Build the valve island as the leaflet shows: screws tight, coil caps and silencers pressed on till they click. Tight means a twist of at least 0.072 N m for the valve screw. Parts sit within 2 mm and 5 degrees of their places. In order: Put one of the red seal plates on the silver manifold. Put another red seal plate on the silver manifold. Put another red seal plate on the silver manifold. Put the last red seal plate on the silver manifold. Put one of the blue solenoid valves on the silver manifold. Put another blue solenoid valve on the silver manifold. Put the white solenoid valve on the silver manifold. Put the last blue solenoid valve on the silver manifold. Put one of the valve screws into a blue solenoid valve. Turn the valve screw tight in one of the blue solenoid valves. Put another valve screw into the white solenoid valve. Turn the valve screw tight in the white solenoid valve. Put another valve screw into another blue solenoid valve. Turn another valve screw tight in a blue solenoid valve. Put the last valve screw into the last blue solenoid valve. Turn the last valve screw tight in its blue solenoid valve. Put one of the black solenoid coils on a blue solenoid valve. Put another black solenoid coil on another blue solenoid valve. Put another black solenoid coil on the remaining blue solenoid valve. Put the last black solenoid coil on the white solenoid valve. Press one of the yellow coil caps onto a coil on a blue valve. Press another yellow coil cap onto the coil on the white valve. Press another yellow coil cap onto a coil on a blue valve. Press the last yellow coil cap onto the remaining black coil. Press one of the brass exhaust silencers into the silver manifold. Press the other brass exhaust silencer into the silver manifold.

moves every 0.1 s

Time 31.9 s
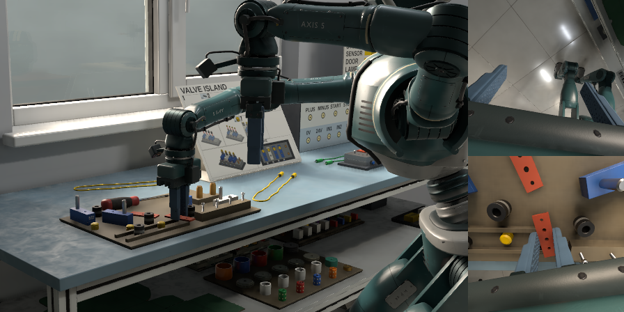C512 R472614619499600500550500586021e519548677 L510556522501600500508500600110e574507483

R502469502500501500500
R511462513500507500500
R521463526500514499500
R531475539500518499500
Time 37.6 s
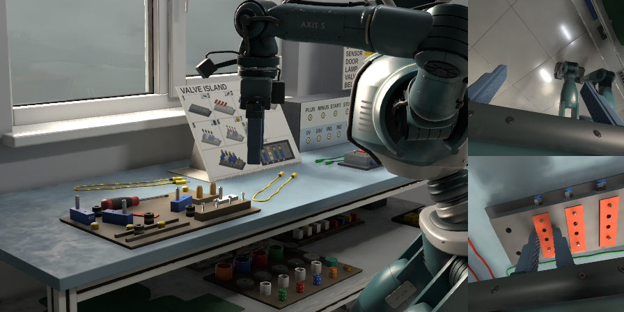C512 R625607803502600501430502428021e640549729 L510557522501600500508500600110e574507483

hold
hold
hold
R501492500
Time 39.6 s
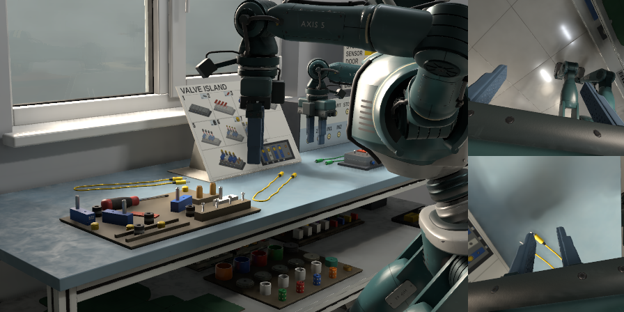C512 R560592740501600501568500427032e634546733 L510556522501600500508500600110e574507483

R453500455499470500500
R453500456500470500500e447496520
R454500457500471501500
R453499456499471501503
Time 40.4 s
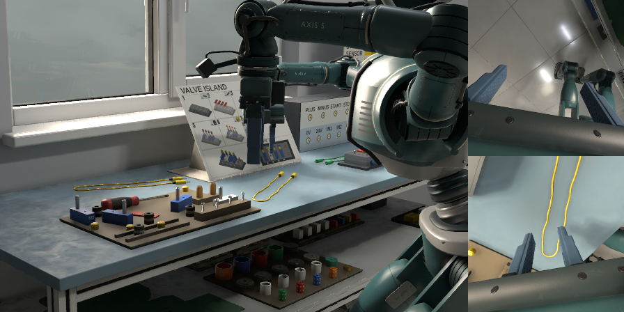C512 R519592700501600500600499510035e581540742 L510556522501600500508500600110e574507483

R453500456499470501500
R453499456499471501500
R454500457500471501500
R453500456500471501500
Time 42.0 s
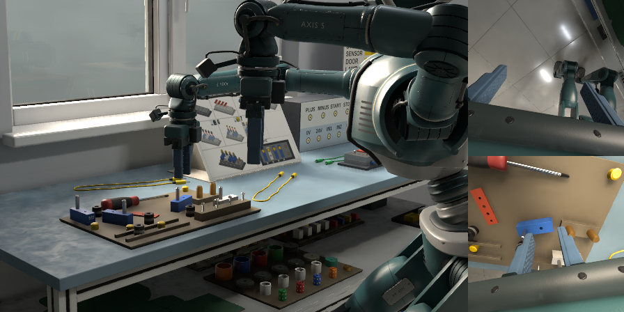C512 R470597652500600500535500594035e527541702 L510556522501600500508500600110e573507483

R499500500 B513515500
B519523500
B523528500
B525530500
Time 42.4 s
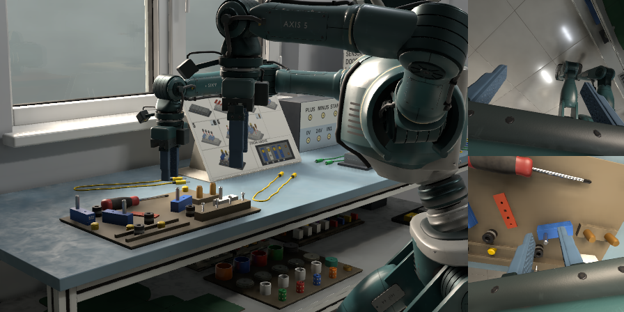C512 R462597644500600500535500594035e519541693 L502556514501600500508500600110e565507474

B524529500
B522527500
B518522500
B512515500
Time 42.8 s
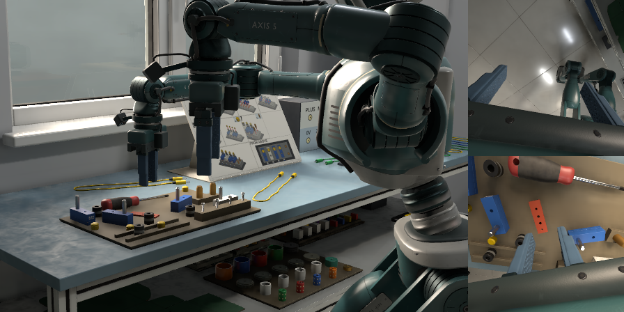C512 R451598632500600500535500594035e508541682 L491557502501600500508500600110e554507463

B506506500
hold
hold
hold
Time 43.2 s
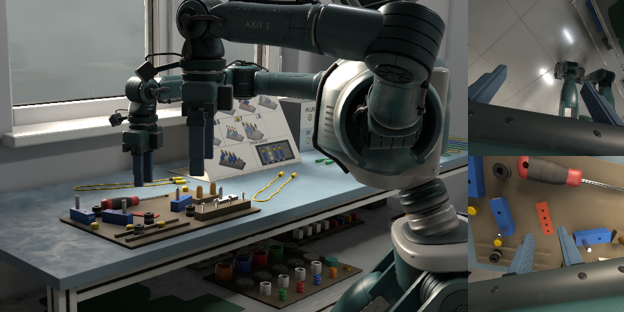C512 R449598631500600500535500594035e506541680 L489556501501600500508500600110e553507462

hold
hold
hold
R500509499
R500518499
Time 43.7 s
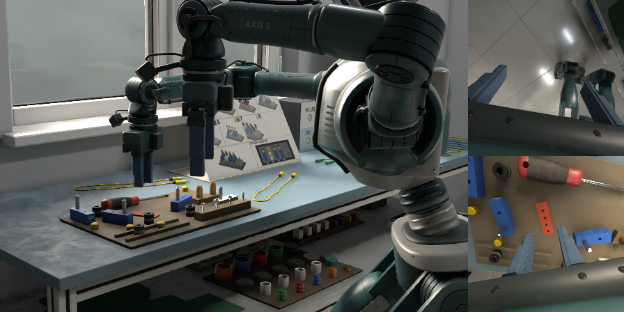C512 R449599631500600500535500594035e506541680 L489556501501600500508500600110e553507462

R500525499
R500528499
R500527500
R499524500
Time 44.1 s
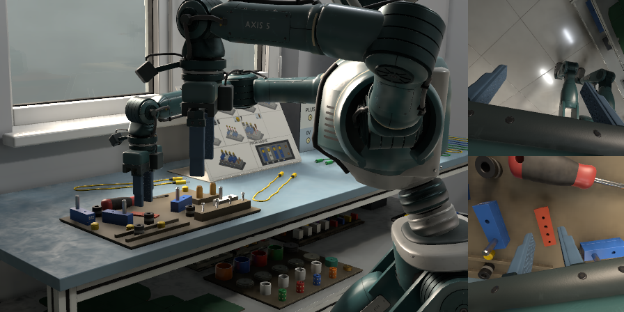C512 R449610630500600500535500594035e506547680 L489556501501600500508500600110e553507462

R500518500
R500512500
hold
R500501500
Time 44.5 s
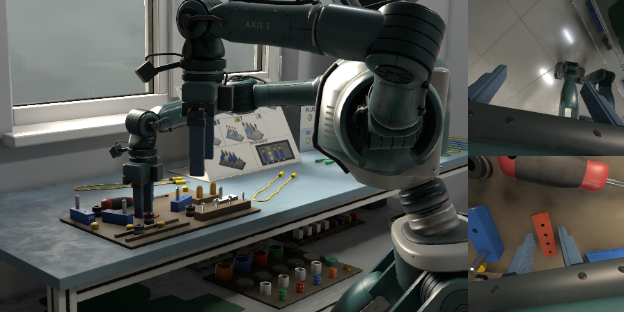C512 R449616630500600500535500594035e506550679 L489556501501600500508500600110e553507462

R500500500500499500465
hold
hold
hold
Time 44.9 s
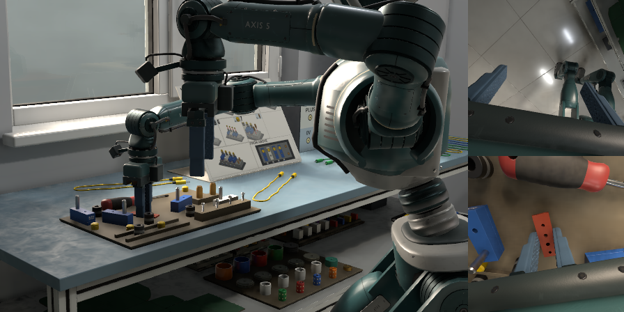C512 R449616630500600500534500594021e506550679 L489556501501600500508500600110e553507462

hold
hold
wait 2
R500485500
R501468500
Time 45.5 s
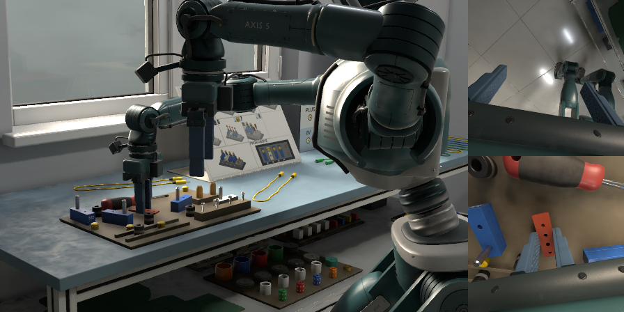C512 R449612630500600500534500594021e506549679 L489557501501600500508500600110e553507462

R504454503500501500500
R510450509500502500500
R524461523500503500500
R539479537500503499500
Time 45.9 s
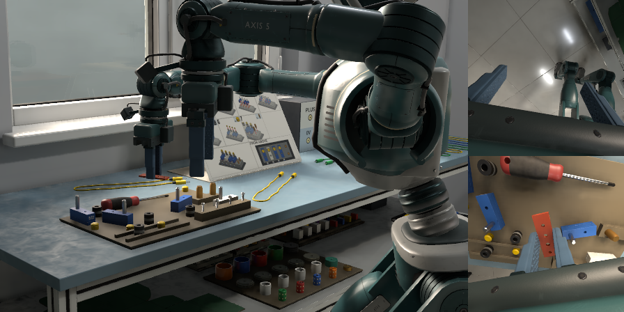C512 R457593638499600500537500593021e510540687 L489557501501600500508500600110e553507462

R545492544499503499500
R547497545500504499500
R548500545500504498500
R548501545500503498500
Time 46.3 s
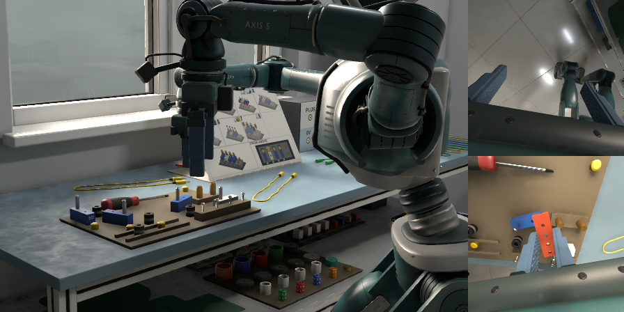C512 R477592658499600500542500591021e530540707 L489557501501600500508500600110e553507462

R548501545500503499500
R547501545500503499500
R547502545500504499500
R548502545500504499500
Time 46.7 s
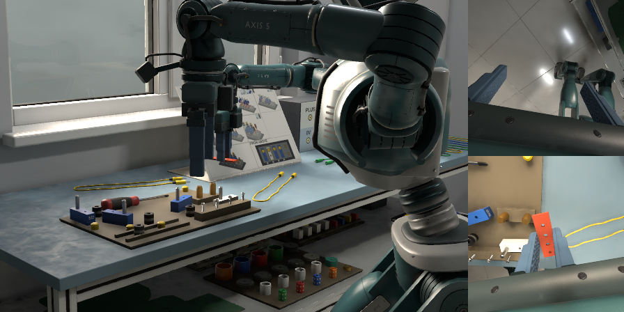C512 R498592678499600500547500588021e556541720 L489557501501600500508500600110e553507462

R548501545500503499500
R548501545500503499500
R547501545500504499500
R547501545500504499500e563506489 Le500500500
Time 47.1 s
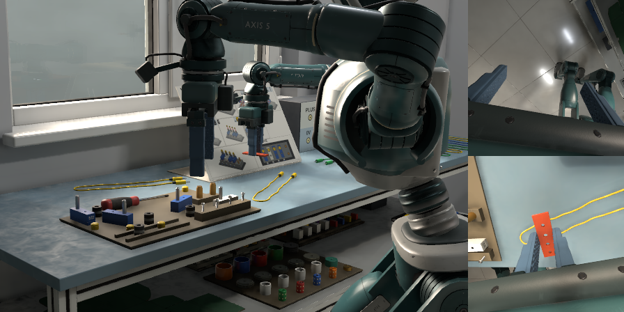C512 R518592698500600500552500585021e587542721 L489556501501600500508500600110e553507462

R547501545500503500500e559508484
R547501545500503500500e555508480
R547500544501503499500
R546500544501504499500
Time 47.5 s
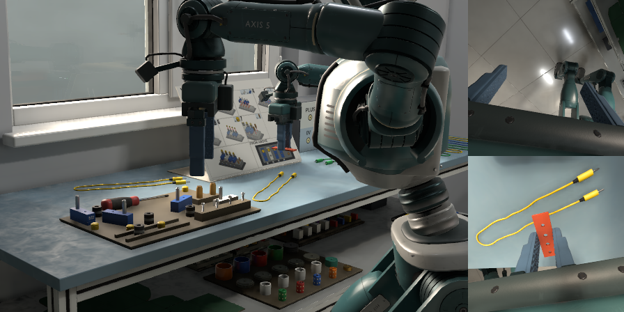C512 R537592716500600500556500583021e611545713 L489556501501600500508500600110e553507462

R546500544501504500500
R546500544500503500500e528504480
R547501545500503500500
R546501544501504500500
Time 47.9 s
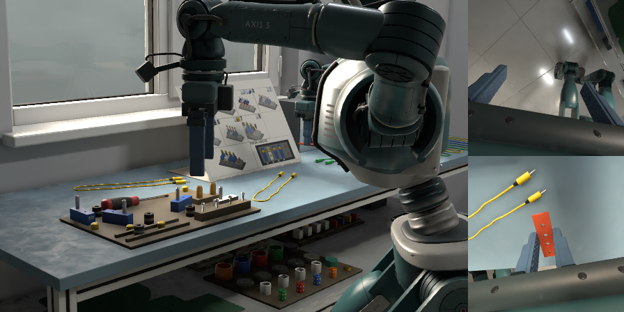C512 R560592739500600500561500579021e624546704 L489556501501600500508500600110e553507462

R547500544501504499500e513499489
R546500544501503499500e507499494
R545500544501503500500e503499497
R546501545501504500500e498498502
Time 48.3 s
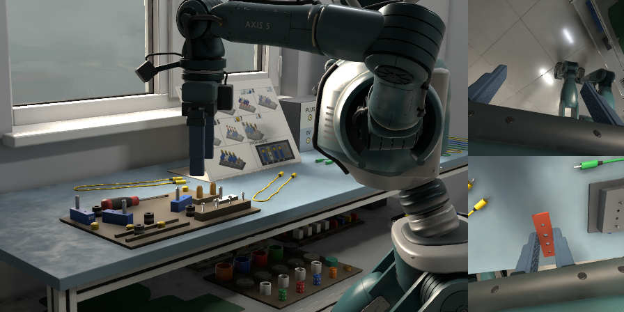C512 R578592756500600501564499577021e628545701 L489556501501600500508500600110e553507462

R546503545501504499500e494498505
R544506543501503499500e489498510
R538511538501503500500e486501512
R531516531
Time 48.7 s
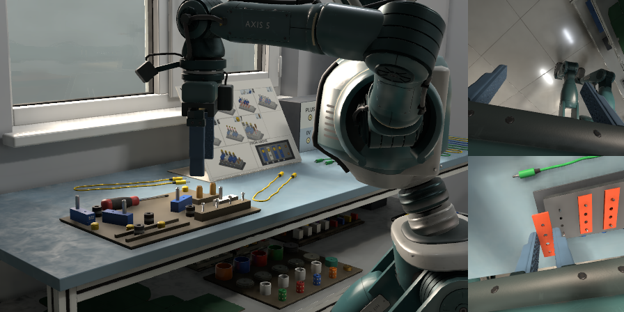C512 R597595775500600500569500573021e624545705 L489556501501600500508500600110e553507462

R517516518501502499500
R505514507
R499508503
hold
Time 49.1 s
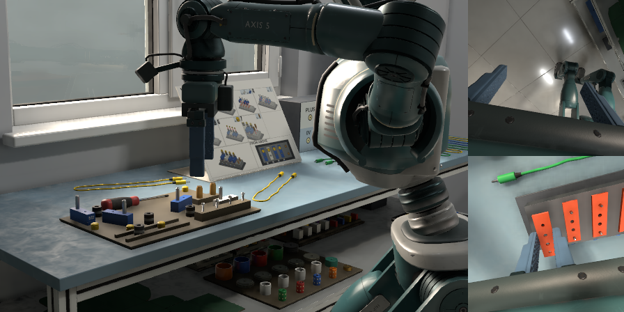C512 R602600780501600501570498572021e621546707 L489557501501600500508500600110e553507462

hold
hold
hold
R500502500
R500504500
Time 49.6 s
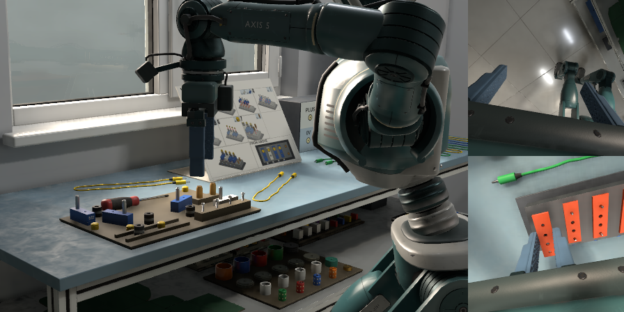C512 R602601780501600501570498572021e621546707 L489556501501600500508500600110e553507462

R500505500
R500505500
R500505501500500501500
R500505501
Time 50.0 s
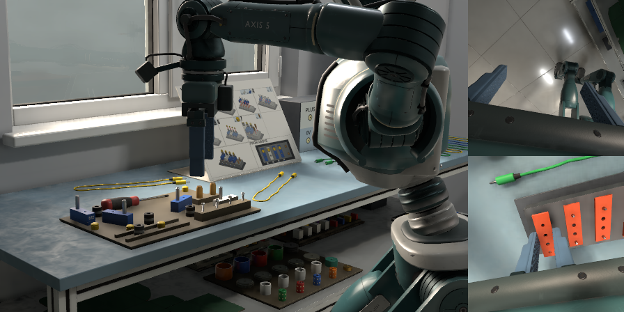C512 R602603780500600501570499572021e620547707 L489556501501600500508500600110e553507462

R500505500
R500505500
R500505500
R500499500
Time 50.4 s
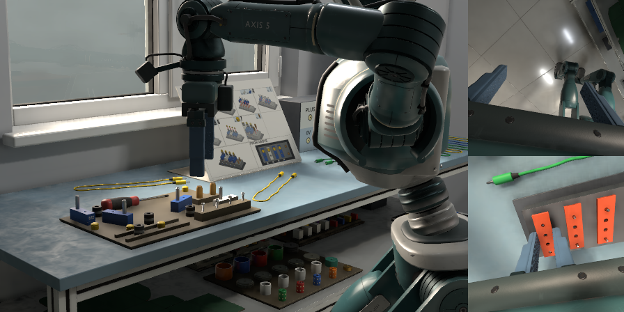C512 R602605780500600501570499572021e620548707 L489556501501600500508500600110e553507462

hold
hold
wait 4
R501501500
R502501500500499500500
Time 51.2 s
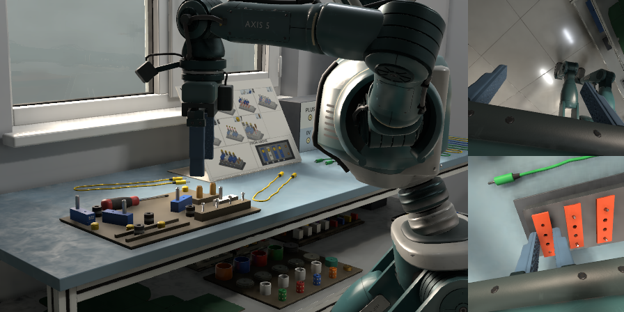C512 R602604780500600501570499572021e620547707 L489556501501600500508500600110e553507462

R501502500
R500503500
R500504500
R500505501
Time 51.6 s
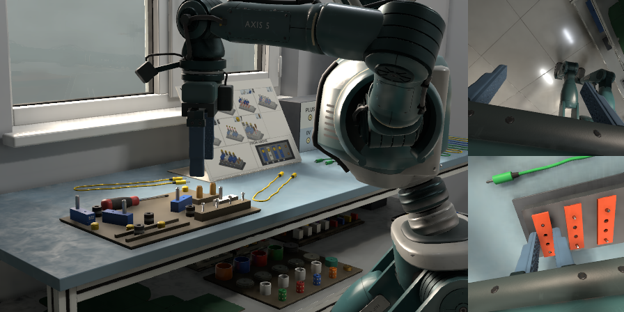C512 R602606780500600501569499572021e620548707 L489556501501600500508500600110e553507462

R500505501
R500504500
hold
R500500500
hold
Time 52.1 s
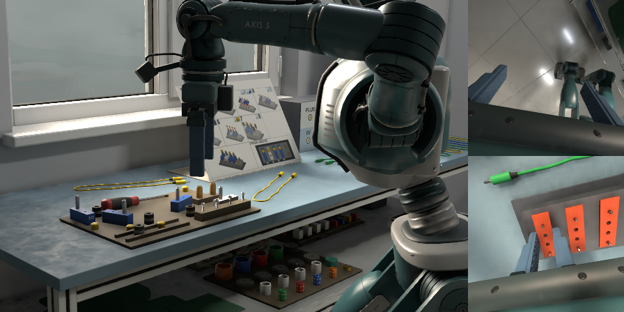C512 R602607780500600501569499572021e620548707 L489556501501600500508500600110e553507462

hold
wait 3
R500500500500500500511
hold
hold
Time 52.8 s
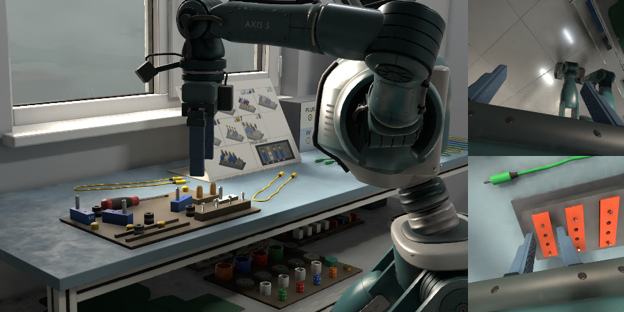C512 R602607780500600501569499572032e620548707 L489556501501600500508500600110e553507462

hold
hold
R500491500
R498477498
R487472487500499500500
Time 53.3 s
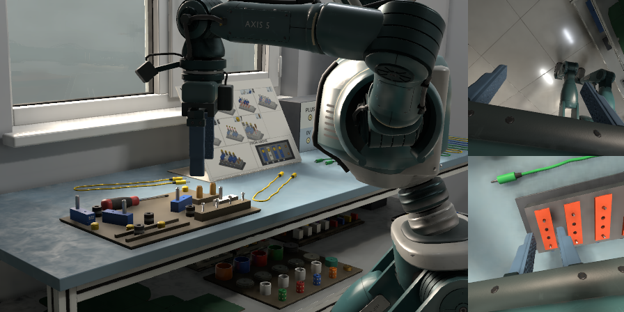C512 R602602780500600501569499572032e621546707 L489556501501600500508500600110e553507462

R470476472500498500500
R459484461499498500500e516500486
R455492457499497500500e512503489
R454497456e508503492
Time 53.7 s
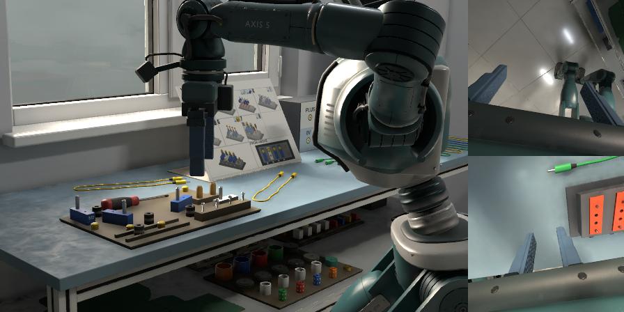C512 R583595762501600502566498575032e628545701 L489556501501600500508500600110e553507462

R454499455499498500500e503503497
R453500454499497500500e499502501
R452501454499497500500e495501505
R452500455499498501500e490500509
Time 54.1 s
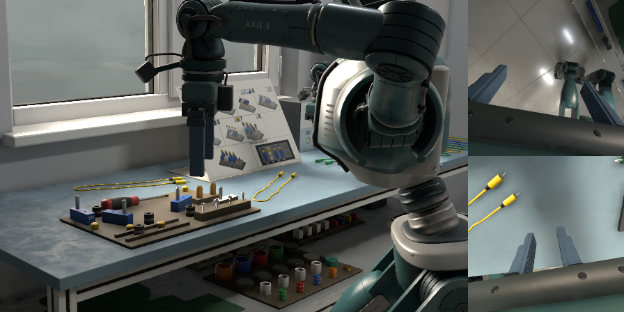C512 R563594741501600501563498577032e628545701 L489556501501600500508500600110e553507462

R453500455499498501500e485500513
R453500455499497500500e480499517
R452500455499497500500e472499521
R452500456499498500500e466499523
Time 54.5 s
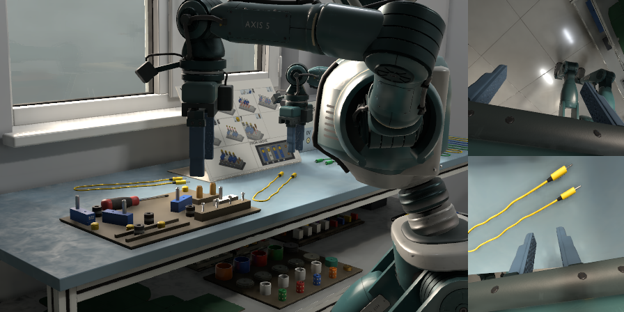C512 R543595721501600501560499580032e619545708 L489557501501600500508500600110e553507462

R453500456500498500500e462499523
R453499455500497501500e455498522
R453500455
R454500456499498500500
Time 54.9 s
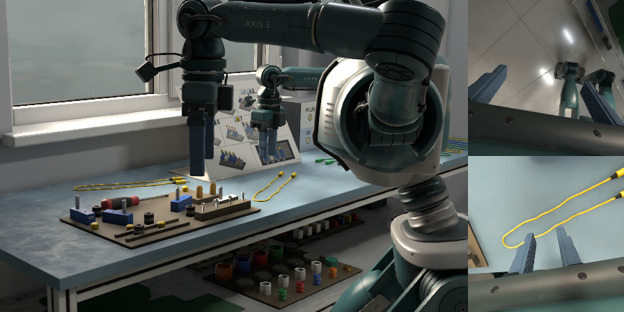C512 R522595701500600501558499582032e598543718 L489556501501600500508500600110e553506462

R454500456500497500503
R453499455500497501500
R454499455
R454500456499498500500
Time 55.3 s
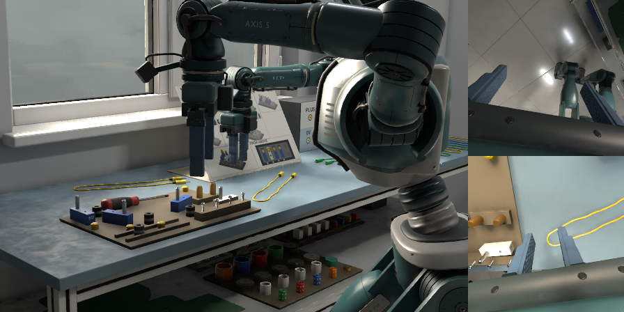C512 R502594681500600501555499584035e569540722 L489556501501600500508500600110e553506462

R453500455500497500500
R453500455500497501500
R454499456500497501500
R454499456
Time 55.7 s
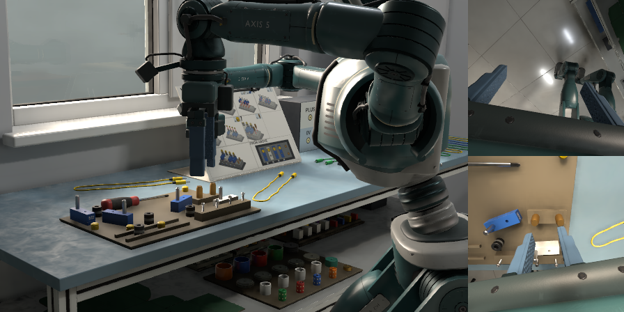C512 R482594660501600501551499586035e540539713 L489556501501600500508500600110e553506462

R453500456500498501500e447495466
R454500456500497501500
R453498456500497501500
R453499456499497501500
